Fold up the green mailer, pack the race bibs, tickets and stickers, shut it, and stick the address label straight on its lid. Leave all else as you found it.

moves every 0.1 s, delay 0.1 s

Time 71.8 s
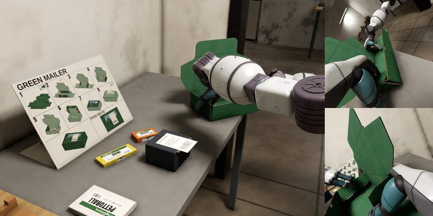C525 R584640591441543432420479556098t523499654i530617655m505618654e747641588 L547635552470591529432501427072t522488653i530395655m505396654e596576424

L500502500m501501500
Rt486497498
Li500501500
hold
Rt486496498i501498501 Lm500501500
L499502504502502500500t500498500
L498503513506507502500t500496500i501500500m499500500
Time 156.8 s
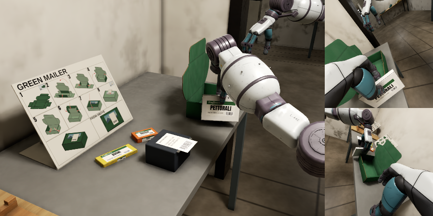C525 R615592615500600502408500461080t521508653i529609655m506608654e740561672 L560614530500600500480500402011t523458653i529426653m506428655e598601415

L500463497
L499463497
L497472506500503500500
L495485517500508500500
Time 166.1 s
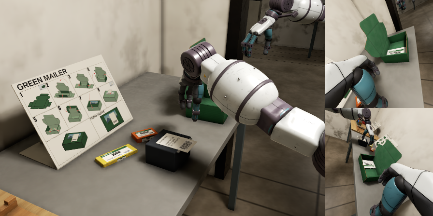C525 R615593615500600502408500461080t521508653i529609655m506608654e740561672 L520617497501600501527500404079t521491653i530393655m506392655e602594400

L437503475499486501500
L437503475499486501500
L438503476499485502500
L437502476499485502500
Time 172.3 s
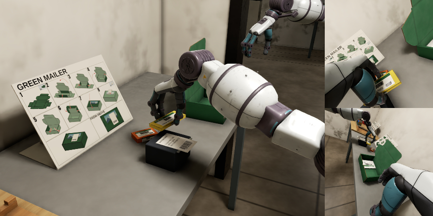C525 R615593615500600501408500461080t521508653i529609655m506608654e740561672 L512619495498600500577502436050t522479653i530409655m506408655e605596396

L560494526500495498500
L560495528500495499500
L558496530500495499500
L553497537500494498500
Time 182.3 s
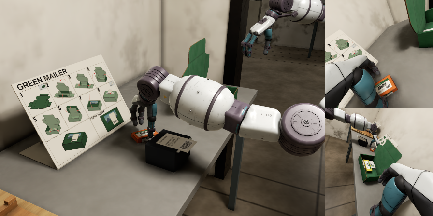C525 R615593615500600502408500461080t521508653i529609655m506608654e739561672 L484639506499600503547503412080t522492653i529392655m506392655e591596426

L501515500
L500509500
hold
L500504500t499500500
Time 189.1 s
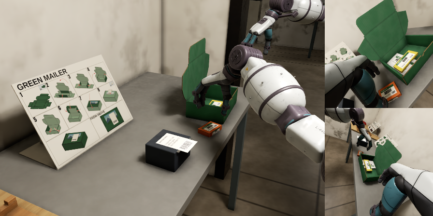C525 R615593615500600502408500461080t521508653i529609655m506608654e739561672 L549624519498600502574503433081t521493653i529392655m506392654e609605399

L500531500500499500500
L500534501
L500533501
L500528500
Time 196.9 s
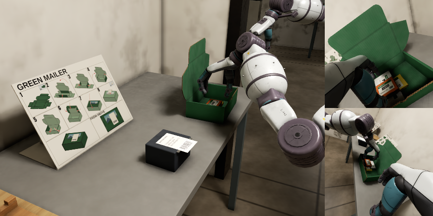C525 R615593616500600501408500461080t521508653i529609655m506608654e740561672 L559618553497600501588503452073t522488653i530396655m506396654e599611434

L505476442499519499500e505479434
L505477440499520499500
L505478440499520498500
L504477440500520498500
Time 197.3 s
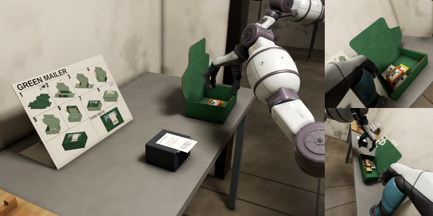C525 R615593615499600501408500461080t521508653i529609655m506608654e740561672 L561608530498600500572502431073t522488653i530396655m506396654e602602408

L504478439500520498500
L505478439499521499500
L505480445499519499500
L503483456499515498500
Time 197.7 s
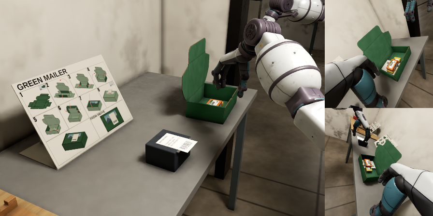C525 R615593615499600501408500461080t521508653i529609655m506608654e740561672 L563600509498600500552501415073t522488653i530396655m506396654e608592388

L502490471500509498500
L500496486500504499500
hold
hold
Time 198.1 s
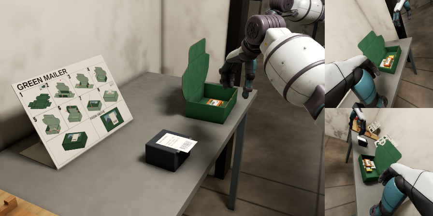C525 R615593615499600501408500461080t521508653i529609655m506608654e740561672 L565595497499600501539501408073t522488653i530396655m506396654e614584377

hold
R492501502499493504500t500503500i500497500m500497500 L493501505503507501500
R483503505498486508500t501504500i500498500m500499500 L484503511507515504500
R473506508496479511500t501516500i500491500m500495500 L475505517511523506500
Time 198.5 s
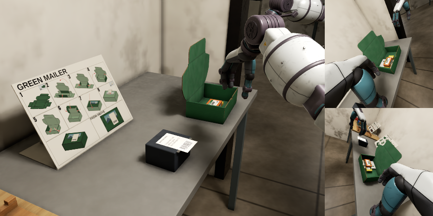C525 R613593616496600501410497456078t521509653i529607655m506607654e739563671 L563595498499600503533503406073t522488653i530396655m506396654e614587378

R468508509495475513500t500502500i500498500m500498500 L470506520513527507500
R465508510495472515500t500508500i500494500m500496500 L468507522514529507500
R465508511495472516500t500494500i500502500m500500501 L467508522514529507500
R465508511495472516500m500500501 L467507522514529508500
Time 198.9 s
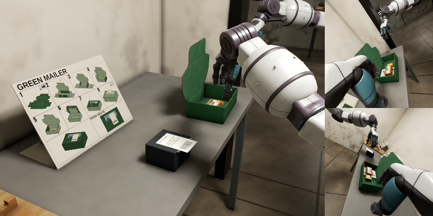C525 R599595619479597489434478428065t522517653i529602655m506604654e731572669 L551597507494597523495523403073t522488653i530396655m506396654e609596390

R465508510496472516500m500501500 L467507522515529508500
R463508510496472516500 L467507523514529508500
R463508510496472515500t500499500 L466508523514530508500
R463509510496472515500e436518479 L466507523514530508500
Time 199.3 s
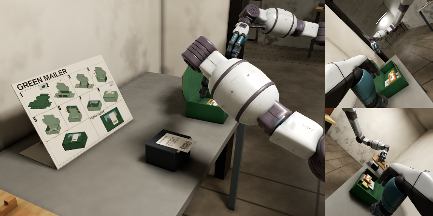C525 R584597622465589471473461412072t522512653i529604655m506604655e711586663 L538599516499589545454540421073t522488653i530396655m506396654e600602412

R463508510497472515500 L466508524513529508500
R464508509497473514500 L468507524512528508500
R465506507497475513500 L470506524511526507500
R468505496498481510500 L481504527508519505500
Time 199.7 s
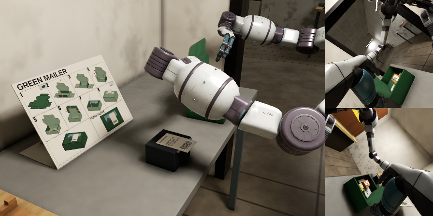C525 R570600625462578451517454413072t522512653i529604655m506604654e683588652 L525602527513578561423547456073t522488653i530396655m506396654e587595441

R472503483499489505500 L494502532505511503500
R479500472500497501500e477499486 L507500534501503501500
R484498467500503498500e492503493 L514498533499497499500
R489497469498511495500 L517498528497489496500
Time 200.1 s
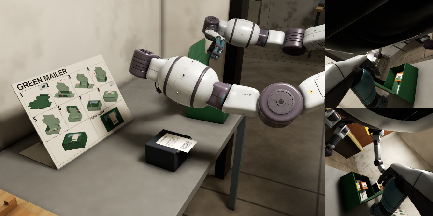C525 R559601618464574443532452418072t522512653i529604655m506604654e671588644 L523602540520574565417548470073t522488653i530396655m506396654e585592454

R494497474496518492500 L516499522496482492500
R501498482495525490500 L514498511497475489500e521534466
R505496488494530490500 L513496504497471488500e525535457
R508496489494532490500 L514496500497468488500e528534452
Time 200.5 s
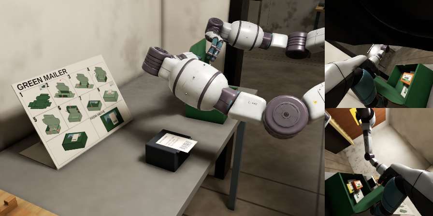C525 R556600608459576450503446416072t521511653i529604655m506604654e683594649 L529602548511576564434554447073t522489653i530396655m506396654e592604443

R509497485494533491500 L517497503497467489500t500499500
R506497479495532493500e549499519 L520497509498468491500
R503498473496530495500t501503500 L522498515500470494500
R499498470496524499500m499501500 L521498520503476496500t502496501
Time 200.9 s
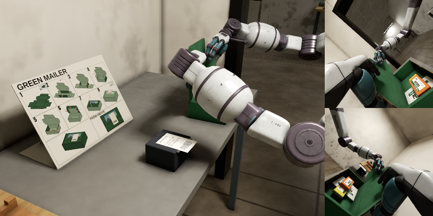C525 R558600602450579465461443428075t520509653i529604655m506604654e702594656 L535601550494579561471557423075t519492653i530396655m506396654e603614427

R495498469496516503500i500498500m499499500 L519499523505484498500t503495501
R492499475496507505500t502509500i500495500m500497500 L513499522506493500500t503496501
R492499482497501505500t502510500 L509500518505498501500t503492500i500503500m500501500
R495499490498499504500t502507500i500498500m500499500 L504500511504500501500
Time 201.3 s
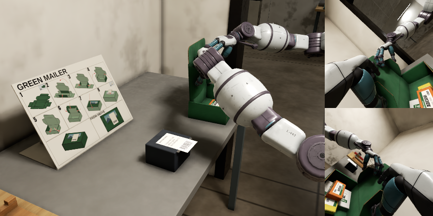C525 R556599592443577471449439439071t520510653i529601655m506602654e703595656 L541600559484576562487561422075t520491653i530396655m506397654e607619427

R499499496t501501500i501503500m500502500 L502500504
R504499503500501500500t501498500i501504500m500503500e504495504 L499499495500500500500t501500500i500498500m500499500
R506500508501501498500 L497500489497499500500t501501500m500498500
R504500507501501498500t502499500i500502500
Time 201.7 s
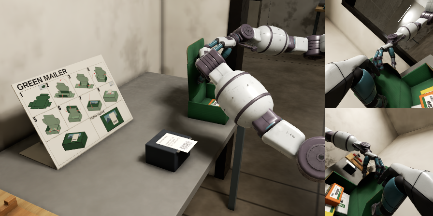C525 R556599592441576471450438439071t521512653i530603655m506603654e704594657 L541600559483576563486562423070t521487653i530397655m506397654e607619426

Lt500501500
hold
Rt501500501
R500500501 L499501499
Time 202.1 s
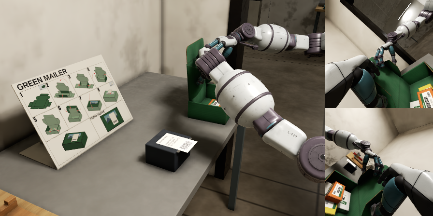C525 R556599593442577472449439439073t522511653i530604655m506604654e705594657 L541600558483577562487560421073t522489653i530396655m506396654e607619425

R501500502 L498501498
R503501509501498499500t500501500 L494502491499503500500
R507502520503492499500 L489502482498508501500
R510498529503490499500t500502500 L484498473497510501500
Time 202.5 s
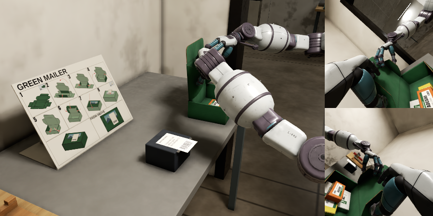C525 R558599595444578472450441437073t522511654i530604655m506604654e705594657 L539601555484577562485560421073t522489653i530396655m506396654e606617424

R512492532501492500500 L483492470498508501500t499499500
R513486532500495500500t499501500 L484486469499505500500
R515484531e511489508 L486484469
R513484528 L488484472
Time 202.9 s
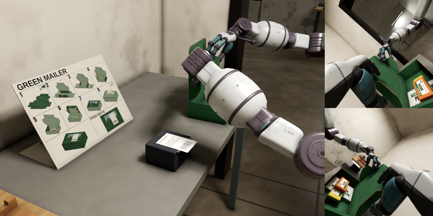C525 R562595608446578467457442431072t522512654i530604655m506604654e709592659 L533597543490578562476558422072t521488653i530396655m506396654e603612421

R510487523 L490487477
R506493515500500499500t500499500 L493492485
hold
hold
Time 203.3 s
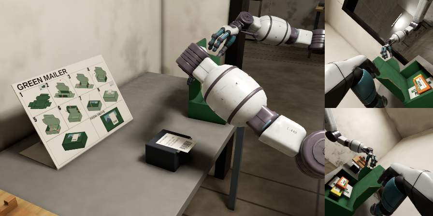C525 R566591616447578467457442431072t521512654i530604655m506604654e712590661 L530592535490578561476558422072t521488653i530396655m506396654e603610418

R500500499
hold
hold
R496493503494501495500t500500499i500499500m500499500 L495492501501499492500t500499500i500501500m500501500
